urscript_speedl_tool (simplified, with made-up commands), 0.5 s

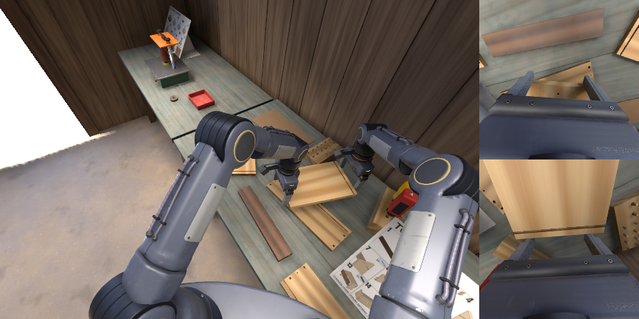R 420 706 519, 3 100 1, -20 0 98, 100. L 151 711 464, -4 100 -1, -20 0 98, 100. Base. Head 12 49. Camera 839, 0 76 65, 100 0 0

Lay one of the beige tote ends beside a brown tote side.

right: speedl(in_tool([0.000, -0.001, 0.143, 0.00, 0.00, 0.00]), a=5)
right: rq_move(25)
left: speedl(in_tool([0.000, 0.000, 0.143, 0.00, 0.00, 0.00]), a=5)
left: rq_move(23)
set_base([0.000, 0.000, 0.000])
set_head([0.00, 0.00])
